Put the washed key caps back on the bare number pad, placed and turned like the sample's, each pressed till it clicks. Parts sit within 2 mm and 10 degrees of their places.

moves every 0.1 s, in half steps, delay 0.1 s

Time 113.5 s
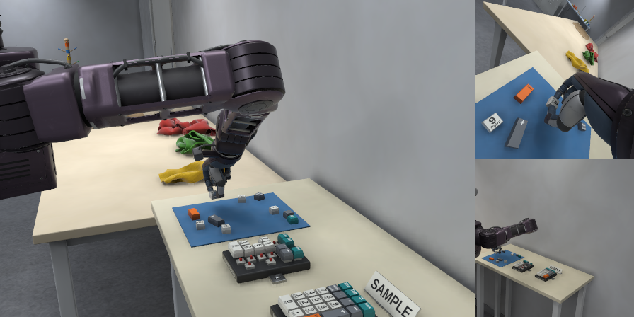C517 R481597497500600500459500591006t515525591i515551592m506536555r492533550l482533545e500523418

R540498390500508500500m500501499r500501498l500501499e502496385
R542500382500508500500e493498377
R544500377498508499500
R545502380498508499500
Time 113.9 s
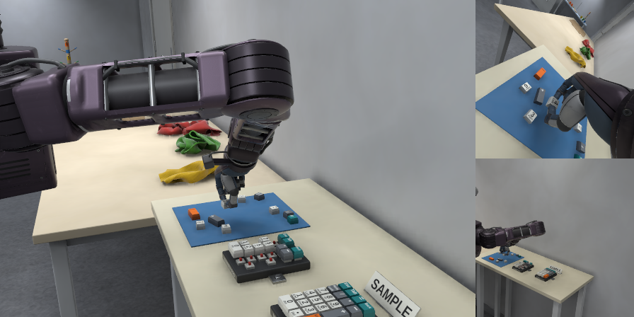C517 R489596477500600501464499593007t515525591i515551592m506537553r492534548l482534544e500522397

R542502387498508499500
R537504396499506502500
R529504418499504502500e468512424
R523506440498504499500
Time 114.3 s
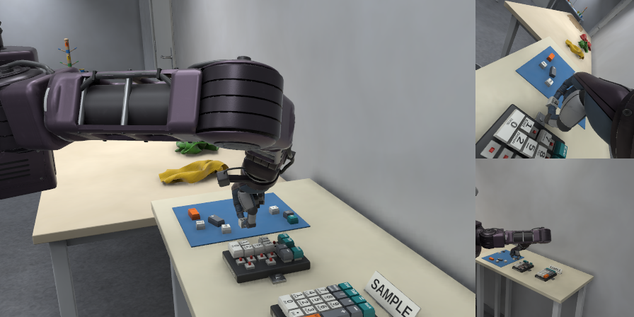C517 R497597455500600501469499595007t515525591i515551592m506537553r492534548l482534544e494526374

R513506469
R503508488
R500504500
hold
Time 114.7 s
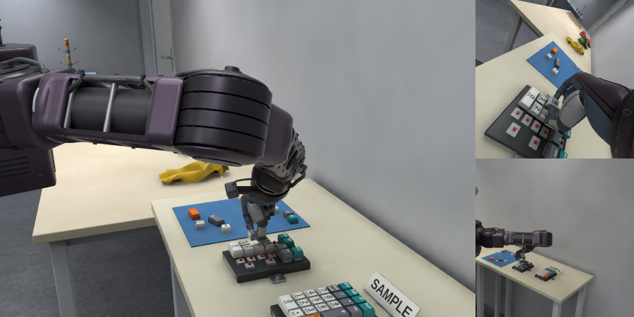C517 R500598446501600500471500596007t515525591i515551592m506537553r492534548l482534544e491527368

hold
hold
R497504501t500505498i501494498r500501499l500501499
R498508504t500504498i501495498
R498512504i501496498r499501500
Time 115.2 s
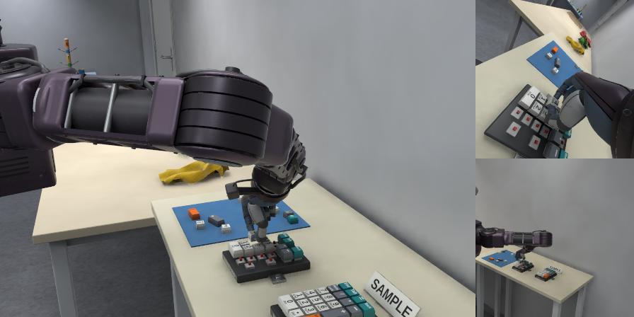C517 R500599446501600500471500596007t514525591i515551592m506537553r492535548l482534543e491527368

R499510502t500503498m500500501l500500501
Ri500497498r500500501
Rt500502499i500498499r500500501
R497500501t500501500i500499500r501500500
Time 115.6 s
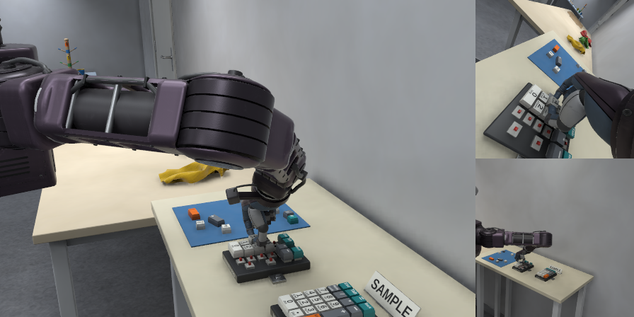C517 R500601446500600500471500596007t514525590i515551592m506537554r491535548l481535543e492528369

Rt500499500i500501500m500500499r500500499l500500499
Rt500496501i500503500
Rt500496500i500503499
Rt500496501i500502500
